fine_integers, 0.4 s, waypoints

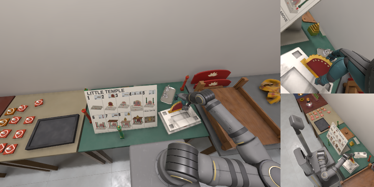R 385 -148 111, -3 -2 -100, 97 25 -3, 66, tips 13 0 105, 18 78 105, 4 79 105. Base. Camera 14 149 716, 62 -7 -78, -12 -99 0
38504,-14795,11059,-19217,-24721,446,6565,1263,0,10473,1805,7791,10545,356,7858,10525,0,0,0

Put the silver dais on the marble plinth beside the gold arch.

40051,-14037,16414,-19460,-24344,6,6556,1272,8,10476,1800,7814,10542,362,7877,10523,-11,8,-3
